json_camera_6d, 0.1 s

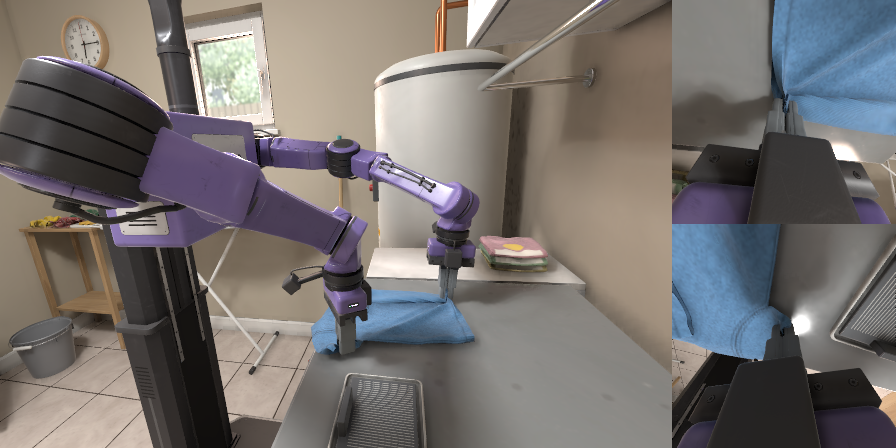R 18 218 553, 5 96 29, 30 27 -92, 3. L 256 157 708, 0 97 26, -98 -5 17, 6. Base. Camera 1222, -6 -97 -25
{"right": {"position": [0.018, 0.218, 0.553], "rotation": [0.953, -0.131, 0.273, 0.299, 0.266, -0.916], "gripper": 0.003}, "left": {"position": [0.256, 0.157, 0.708], "rotation": [-0.173, 0.255, -0.951, -0.985, -0.048, 0.166], "gripper": 0.006}, "base": [0.000, 0.000, 0.000]}

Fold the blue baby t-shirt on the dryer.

{"right": {"position": [0.020, 0.218, 0.553], "rotation": [0.953, -0.130, 0.274, 0.299, 0.266, -0.916], "gripper": 0.001}, "left": {"position": [0.257, 0.158, 0.708], "rotation": [-0.172, 0.256, -0.951, -0.985, -0.049, 0.165], "gripper": 0.007}, "base": [0.008, 0.000, 0.000]}
